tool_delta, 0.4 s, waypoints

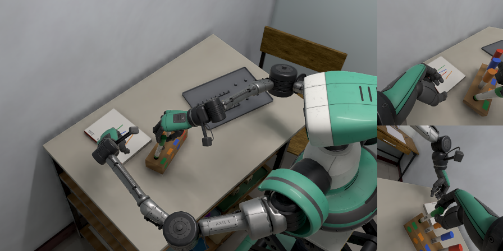R -39 1302 905, -29 95 9, -96 -29 -3, 8, tips 15 36 123, 25 61 126, 6 57 125, -10 43 56, -22 42 51. L -175 1360 909, 37 91 19, 49 -1 -87, 25, tips 15 -27 124, 21 -67 126, 4 -67 125, -12 -67 121, -28 -69 110. Base. Camera 1486, 3 80 59, 100 -3 0

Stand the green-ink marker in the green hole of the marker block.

R500496508499500501492t500513496i498491497m500494497r500500500l501499500 L500500500t499500500i500500500m500499500r500500500l499500500 B500500500
